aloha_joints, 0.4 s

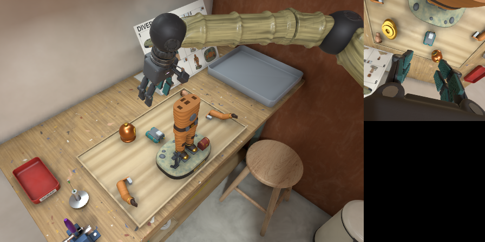R joints 101 32 88 94 85 86 -121, 846 -64 219, 28 1 -96, -4 100 -1, 62. Torso joints 570. Base. Camera 373 309 725, 47 -50 -73, -71 -71 3
[1.763, 0.563, 1.543, 1.634, 1.492, 1.495, -2.105, 0.55, 0.570, 0.000, 0.000, 0.000]

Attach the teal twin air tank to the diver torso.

[1.640, 0.487, 1.511, 1.458, 1.592, 1.522, -2.220, 0.55, 0.572, 0.000, 0.000, 0.000]
